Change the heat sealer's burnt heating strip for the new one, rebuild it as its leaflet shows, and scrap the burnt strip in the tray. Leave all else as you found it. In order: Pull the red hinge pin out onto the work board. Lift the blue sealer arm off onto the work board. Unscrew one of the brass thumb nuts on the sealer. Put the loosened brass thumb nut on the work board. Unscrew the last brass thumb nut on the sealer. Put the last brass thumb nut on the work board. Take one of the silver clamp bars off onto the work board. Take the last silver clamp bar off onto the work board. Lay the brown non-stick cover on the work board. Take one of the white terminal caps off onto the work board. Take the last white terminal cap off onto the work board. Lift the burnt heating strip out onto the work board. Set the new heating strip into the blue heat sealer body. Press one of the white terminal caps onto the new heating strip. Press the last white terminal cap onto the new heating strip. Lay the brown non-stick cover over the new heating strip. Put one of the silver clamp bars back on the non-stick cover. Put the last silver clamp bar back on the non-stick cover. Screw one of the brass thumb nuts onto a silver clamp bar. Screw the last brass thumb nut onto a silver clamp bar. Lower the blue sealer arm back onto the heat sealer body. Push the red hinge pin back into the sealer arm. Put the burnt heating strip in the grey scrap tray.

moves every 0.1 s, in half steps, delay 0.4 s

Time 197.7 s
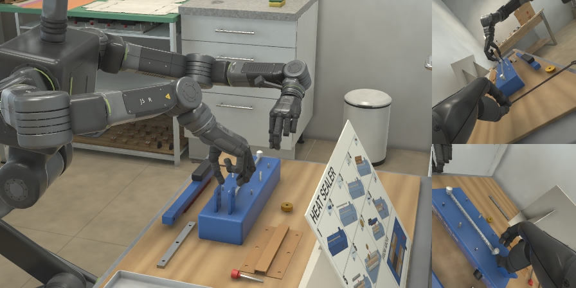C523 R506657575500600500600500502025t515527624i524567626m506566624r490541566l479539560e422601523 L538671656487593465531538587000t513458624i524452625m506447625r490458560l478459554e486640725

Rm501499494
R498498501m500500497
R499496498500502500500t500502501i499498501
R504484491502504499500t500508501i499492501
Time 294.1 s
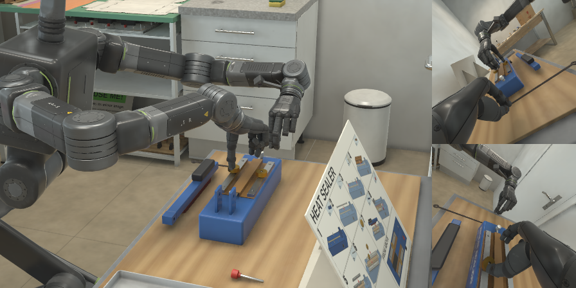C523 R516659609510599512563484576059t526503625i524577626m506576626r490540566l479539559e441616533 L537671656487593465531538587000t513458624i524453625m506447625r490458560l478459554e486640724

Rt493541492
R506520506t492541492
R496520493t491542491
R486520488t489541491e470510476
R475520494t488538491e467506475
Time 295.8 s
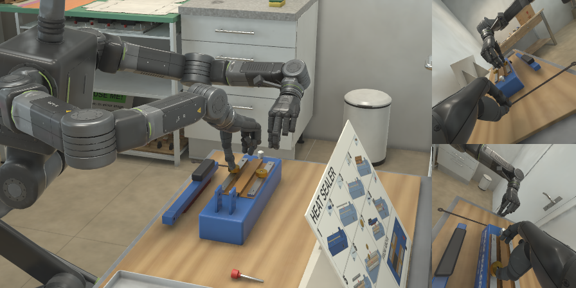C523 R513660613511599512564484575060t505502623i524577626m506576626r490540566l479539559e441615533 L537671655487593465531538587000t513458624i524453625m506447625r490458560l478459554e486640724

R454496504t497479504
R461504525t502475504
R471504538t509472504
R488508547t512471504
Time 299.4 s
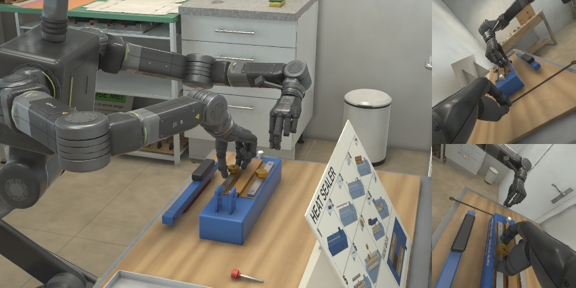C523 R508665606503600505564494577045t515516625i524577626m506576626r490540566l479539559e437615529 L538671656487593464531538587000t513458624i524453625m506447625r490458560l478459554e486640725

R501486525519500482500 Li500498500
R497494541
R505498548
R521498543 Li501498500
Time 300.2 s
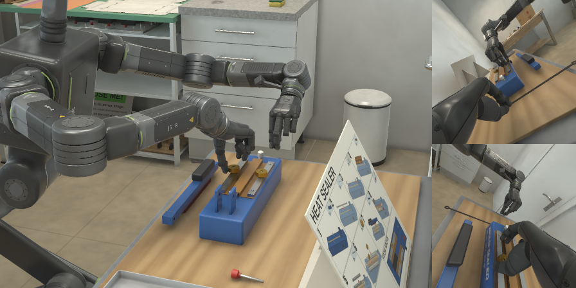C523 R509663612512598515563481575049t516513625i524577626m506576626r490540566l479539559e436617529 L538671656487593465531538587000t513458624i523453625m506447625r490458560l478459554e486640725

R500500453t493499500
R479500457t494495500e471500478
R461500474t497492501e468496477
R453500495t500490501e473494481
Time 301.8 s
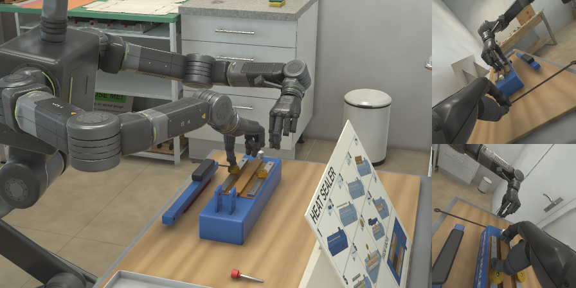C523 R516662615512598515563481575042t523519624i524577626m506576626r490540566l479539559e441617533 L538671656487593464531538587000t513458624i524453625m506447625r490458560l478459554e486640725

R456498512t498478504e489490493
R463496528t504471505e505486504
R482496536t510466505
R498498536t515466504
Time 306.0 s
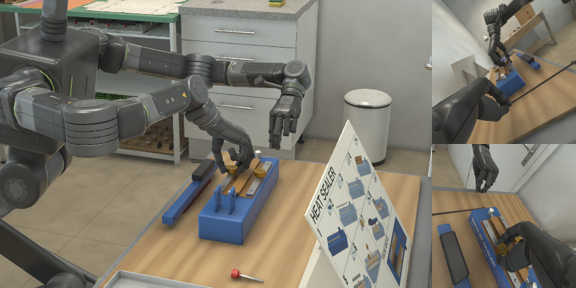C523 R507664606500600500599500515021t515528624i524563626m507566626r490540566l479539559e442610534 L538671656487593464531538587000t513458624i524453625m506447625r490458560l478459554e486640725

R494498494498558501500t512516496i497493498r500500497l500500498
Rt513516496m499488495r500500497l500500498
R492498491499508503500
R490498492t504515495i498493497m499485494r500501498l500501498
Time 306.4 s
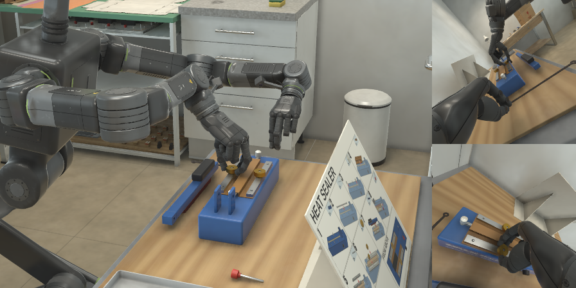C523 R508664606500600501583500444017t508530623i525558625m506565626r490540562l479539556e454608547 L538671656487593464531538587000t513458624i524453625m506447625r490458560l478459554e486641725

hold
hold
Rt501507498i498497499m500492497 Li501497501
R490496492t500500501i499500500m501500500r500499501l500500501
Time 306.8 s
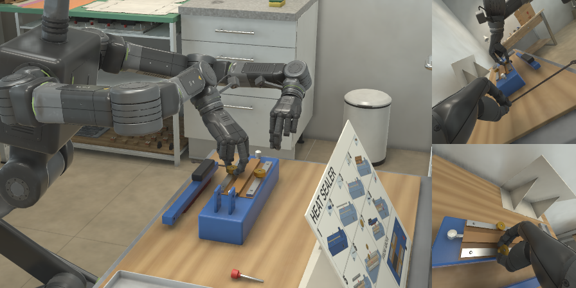C523 R508664607501600500567499425015t516531624i525557625m506566626r490540559l479540553e458608553 L538671656487593464531538587000t513458624i523453625m506447625r490458560l478459554e486640725

Rt500499500i500501500m500501500
R490496492499496503500t500499500i500502500m500501500 Li501499500
R492498491499470503500t500498500i499502500m499501500
R494498494501438502500t500497500i499501500m500502500 Li500499500
R495500496501410502500t499491500i499510499m500507499r500500502l500500502e449500433
R496500498501390502500t498486499i499517498m500509499r500500504l500500503
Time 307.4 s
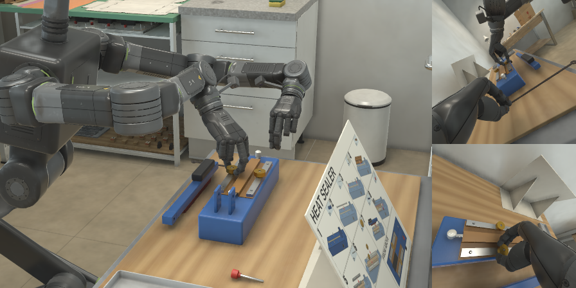C523 R508664607501600500567499425019t516530624i526559626m506568627r491540559l479540553e458608553 L538671656487593464531538587000t513458624i524451625m506447625r490458560l478459554e486640725

R497500499501382502500i498517498m500507499l500500503 Lt501497499
R498498501502380499500t499496500i499507500m500503500l500500503e433516433
R498498501502388499500t500501501i499500501r500500502e442500448
R498496501503398498500t500503501i500497501l500500502
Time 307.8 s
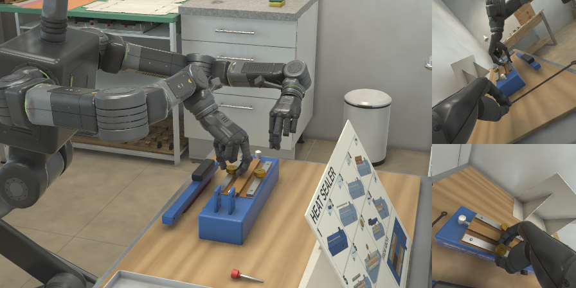C523 R507664605500600499591500459031t516523624i525567626m506572626r491539560l478540554e453608545 L538671656487593464531538587000t513458624i523452625m506447625r490458560l478459554e486640725

R498496501504406500500i500498500r500500502
R498496501504410500500r499501502l501499502
R501494502509428492500
R504490507524460477500 Lt501497499
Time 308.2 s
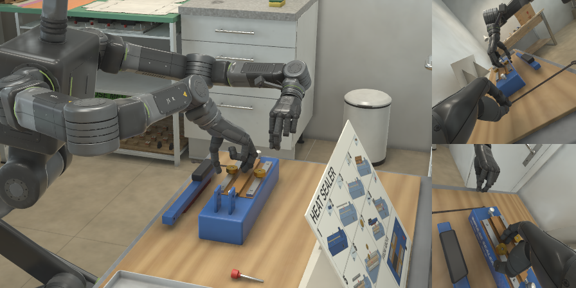C523 R507664605499600499594501533046t515516624i524578625m506576625r491539563l478540557e441609533 L538671656487593464531538587000t513458624i523452625m506447625r490458560l478459554e486640725

R502488515530486473500
R495490531e487514489
R498494543e519496512
R511498549502500499500e535492524
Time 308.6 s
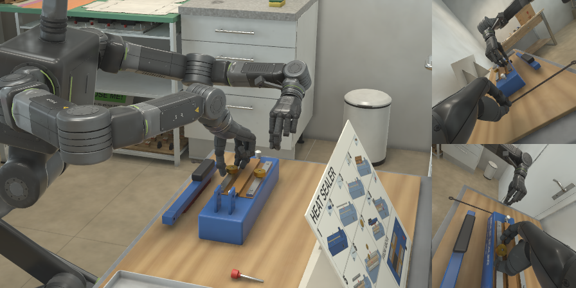C523 R508664606502600503564497576044t515517625i524576625m506576626r490540566l479539560e438612530 L538672656487593465531538587000t513458624i523452625m506447625r490458560l478459554e486640725

R527498538
R539498519t499508499
R541498494t497509499
R534498471t494506499 Li501497500
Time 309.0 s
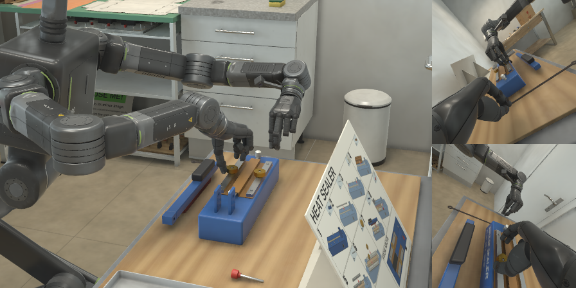C523 R508662612512598514561481577051t514511625i524576625m506576626r490540566l479539560e435616528 L538671655487593465531538587000t513458624i523452625m506447625r490458560l478459554e486640725

R517500458t494502499
R492500456t494497500
R471500466t497495500
R457498486t499495501
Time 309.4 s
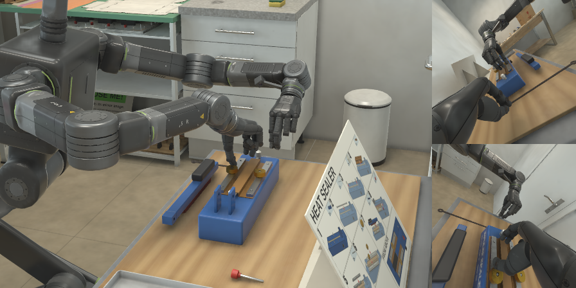C523 R515662615512598515561481577041t518521624i524576625m506576626r490540566l479539560e440616532 L538671656487593464531538587000t513458624i523452625m506447625r490458560l478459554e486640725

R455500506t502492501
R462500530t505492501
R479498543t510495501e516488511
R502496547t510500501
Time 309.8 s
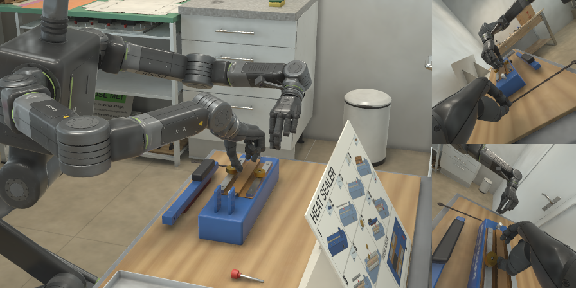C523 R514662608513598515561480577037t510525623i524576625m506576626r490540566l479539560e437617529 L538671656487593465531538587000t513458624i523452625m506447625r490458560l478459554e486640725

R525496539t509505501
R540498521t504509500
R542498496t500509500
R533498474t496507500
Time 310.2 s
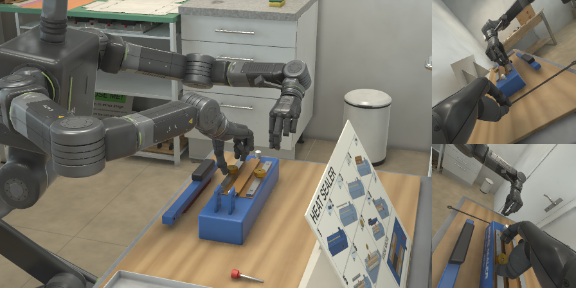C523 R508663611512598515561481577052t513510624i524576625m506576626r490540566l479539560e435617528 L538671655487593465531538587000t513458624i523452625m506447625r490458560l478459554e486640725

R517498458
R492500456t491499500
R471502463t492494500
R457502481t493489501
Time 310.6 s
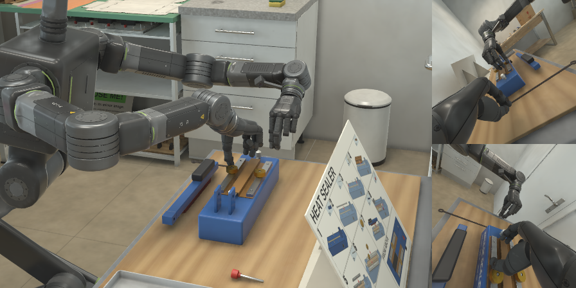C523 R515662615512598515561481577042t523519624i524576625m506576626r490540566l479539560e440616532 L538671656487593464531538587000t513458624i523452625m506447625r490458560l478459554e486640725

R452500493t495480503e473492481
R452496498t498472504
R458498492492500507500t503465505
R474506480482500517500t506461505
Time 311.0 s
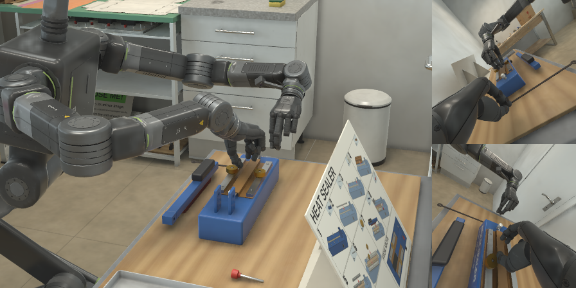C523 R514662609513598516561480577025t515536621i524576625m506576626r490540566l479539560e437618530 L538672656487593464531538587000t513458624i523452625m506447625r490458560l478459554e486640725

R489510474477502520500t508459504
R494510478481502516500t509455502
Rt509451501
Rt508448500
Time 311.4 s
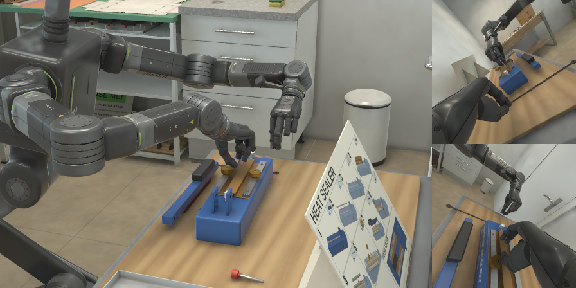C523 R508663609512598514561482577024t508537620i524576625m506576626r490540566l479539560e434616527 L538671656487593464531538587000t513458624i523452625m506447625r490458560l478459554e486640725

Rt507448500
Rt507448499
Rt508450499
Rt509452499
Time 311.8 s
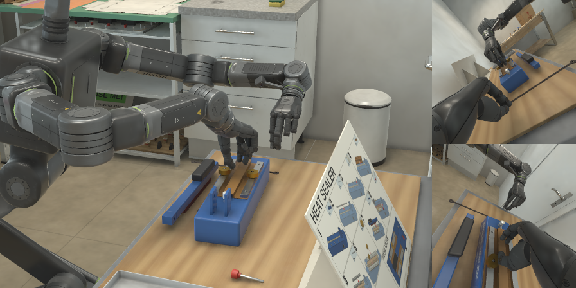C523 R509663608505600505562493578026t515536621i524576625m506576626r490540566l479539560e437613530 L538672657487592464531538587000t513458624i523452625m506447625r490458560l478459554e486640725

R484512484t509456498
Rt507458498
Rt506460498
R487506489t505462499
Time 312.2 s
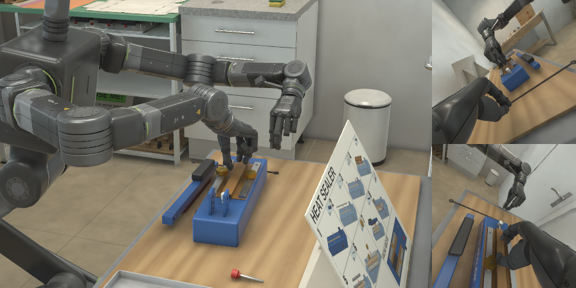C523 R509662607505600505562493578031t517531623i524576625m506576626r490540566l479539560e437613530 L538671656487593464531538587000t513458624i523452625m506447625r490458560l478459554e486640725

R489498493t503464499
R491490496t500466499
R494482497499500503500t499468499
R491478493t500470499
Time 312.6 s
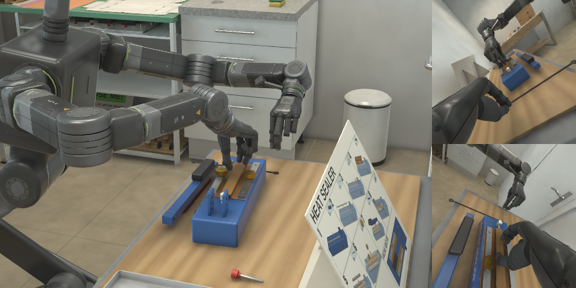C523 R509663607505600505562493578031t518531623i524576625m506576626r490540566l479539560e437613530 L538672656487592464531538587000t513458624i523452625m506447625r490458560l478459554e486640725

R487488489t497479499
R493498492t499506501
R494510494t499515502
R495520496t501514502
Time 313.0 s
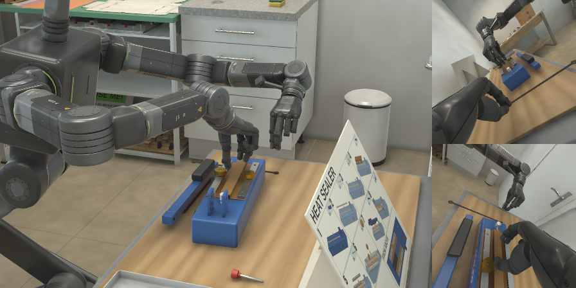C523 R509661607504600504562494578051t517511623i524576625m506576626r490540566l479539560e437613530 L538671656487593464531538587000t513458624i523452625m506447625r490458560l478459554e486640725

R495522499t502509501
R496518500t500506500
Rt502506500
Rt503505500
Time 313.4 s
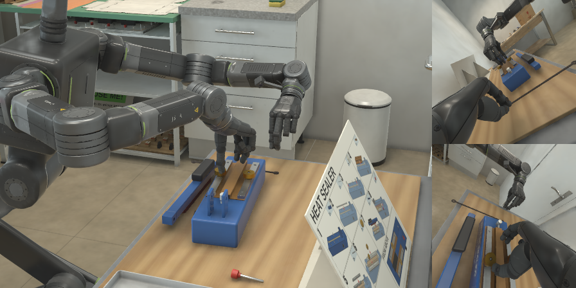C523 R507661605503600504562495578051t515511624i524576625m506576626r490540566l479539560e436613529 L538671656487593464531538587000t513458624i523452625m506447625r490458560l478459554e486640724

Rt504505500
Rt504505500
Rt504506500
Rt505506500
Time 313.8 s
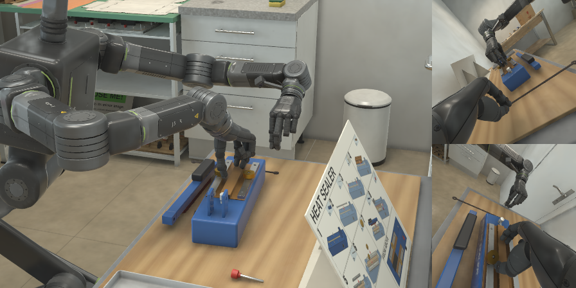C523 R507664605503600504562495578046t513515624i524576625m506576626r490540566l479539560e436614529 L538671656487593465531538587000t513458624i523452625m506447625r490458560l478459554e486640725

hold
Rt506506500
R487500501498500501500t503507500i500495500m500494500
R461500493494500506500t502506500e485488490
R449500488492500507500t502506500m500494500
R461498493t505504500i500496500m500494499
Rt503500500i500496500m500494500
R497500499i500496500m500495500
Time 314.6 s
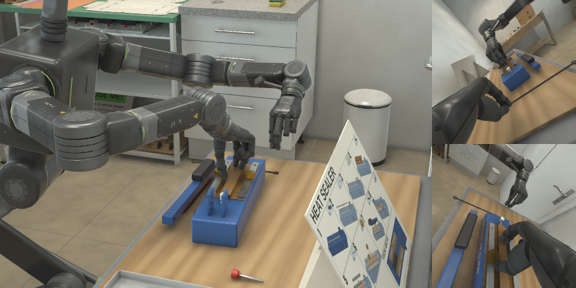C523 R506664604503600503562496578040t512519624i524574625m506574626r490540566l479539560e436614529 L538671656487593465531538587000t513458624i523452625m506447625r490458560l478459554e486640725

R500500500500514500500i500496500m500495500
R498498501500538500500i500496500m500495500
R497496502498562501500i500496500m500497500
R496496500498582501500i500496500m500500499e511502507
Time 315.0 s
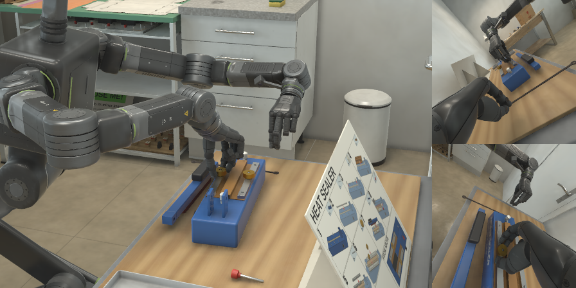C523 R500664603500600500562499578029t515523624i524569625m506566625r490540566l479539560e432612527 L538671656487593464531538587000t513458624i523452625m506447625r490458560l478459554e486641725

R497498499500592500500i500496500m500499499
R499500498500600500500i500498500
R499498498499602498500t501506499m500495498
R498498501499604498500t501511498i499496498m500493497r500500498l500500498e566488554
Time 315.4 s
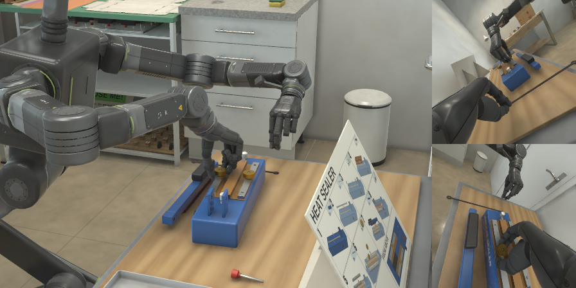C523 R500664603500600500581500558028t515522624i524564625m506565627r490540566l479539560e432611527 L538671656487593464531538587000t513458624i523452625m506447625r490458560l478459554e486641725

R498498501500604500500t502517496i498493497m500490496r500500497l500500497e572480567
R496498500500604500500t501514496i498492497m499490496l501500497e571476574
R496498500498606501500t503513497m499489496r500500497l501501497
R496498500498604501500r500500497e563470584 Li501498500
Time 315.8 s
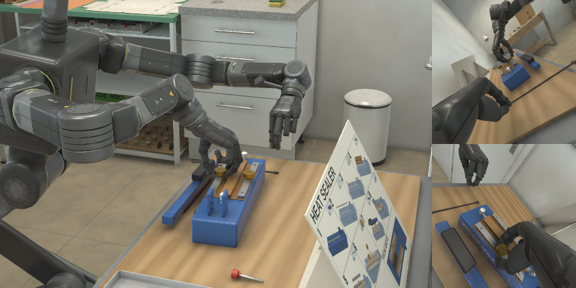C523 R501664603500600500600500497025t515524624i524563626m506565626r490540566l479539560e438612531 L538671656487593465531538587000t513458624i523452625m506447625r490458560l478459554e486641725

R497498502499600503500t507513497i498492498m500491497l500500498e551448583
R497498502498590501500t510513497r500501497l500500498e537432578
R497496502498574501500e525438569
R494498501500544500500m499489496r500501497l500501498
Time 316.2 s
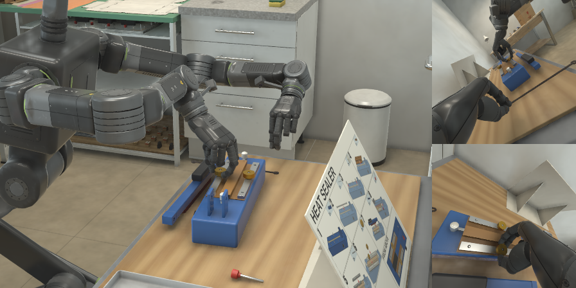C523 R501664602501600500575500434019t510529623i524562625m506563625r490540562l479540556e451608544 L538671656487593464531538587000t513458624i524452625m506447625r490458560l478459554e486640725

R493498500501518502500
hold
Rt509513497r500501499l500501498
hold
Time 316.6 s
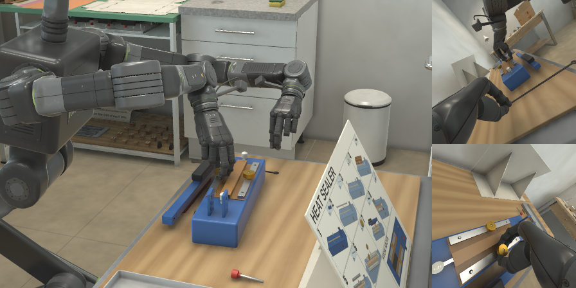C523 R501664603501600499530499405019t512529623i524561625m507565626r490541559l479540554e459598558 L538671656487593464531538587000t513458624i524453625m506447625r490458560l478459554e486640725

hold
R497498502t506512497m500492497r500501499e499492503
R497496502t503506499i499496499m500497499e499486505
Rt499500500i500501500m500501500r500499500e499486505
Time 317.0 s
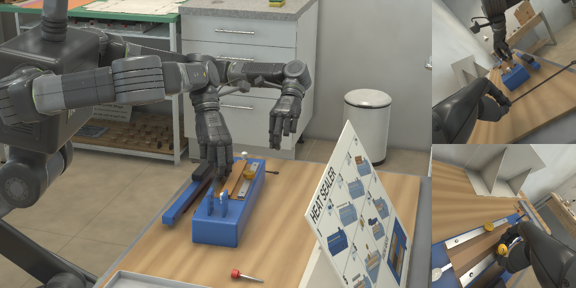C523 R501664602501600499527499404019t514528624i524563625m506562626r490541557l478541552e459596560 L538671656487593464531538587000t513458624i524453625m506447625r490458560l478459554e486640725

R497496502503496501500t500499500i500501500m500501500r500499501
R497498502503474501500t500498500i500501500m500501500e488484488
R498498501500446500500t501497500i500501500m500502500
R497498499500418500500t500496500i500503500m500503500
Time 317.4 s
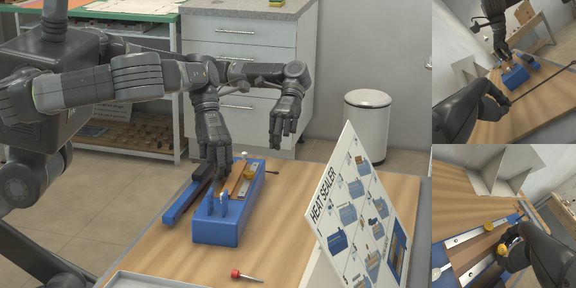C523 R501664602500600499527499404020t514528624i524563625m506563626r490542556l478542551e459595561 L538671656487593464531538587000t513458624i524453625m506447625r490458560l478459554e486640725

R497498499500402500500t501491500i500511499m500513499r500499503l500499501
R499498498502396499500i499513499m500514498r500499506l501498505
R499498498502394499500i500508500m500509499l500498504
R497498499500394500500i500502500m500502500l501498504
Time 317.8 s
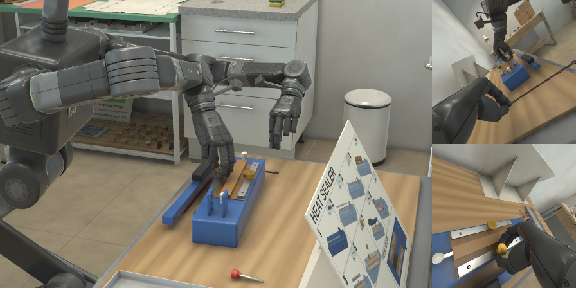C523 R500664603500600499548500412026t514525624i524567626m506566626r490541557l478542551e457592559 L538671656487593464531538587000t513458624i524453625m506447625r490458560l478459554e486641725

R497498499500394500500i500498500m500498500r500500502l501498503e431518427
R497498499502394499500m500498500r500500502l501499503 Li500498500
R497496499502396499500r500500502
R499498498502406499500r500500502
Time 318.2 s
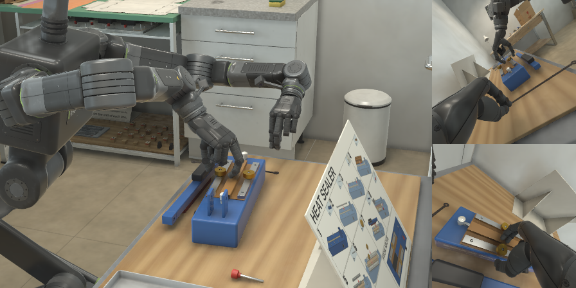C523 R500664603500600500593500463046t514518624i524578625m506579625r490540562l478540555e447593544 L538671656487593464531538587000t513458624i524453625m506447625r490458560l478459554e486641725

R502498499502416499500l500501501
R502498499503424501500
R500496500503426501500l500501501
R499496503505432497500
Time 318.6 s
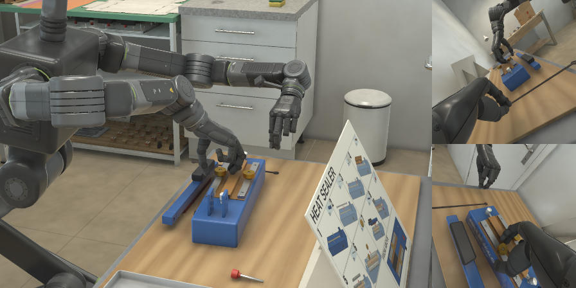C523 R500664603500600499595500531045t515517624i524576625m506577625r490540565l479538558e435597532 L538671656487593464531538587000t513458624i523453625m506447625r490458560l478459554e486640725

R501492506519454484500e488542484
R502490511530480476500e471544475 Li501497500
R496490525526496480500e478522483
R492494542e506504503
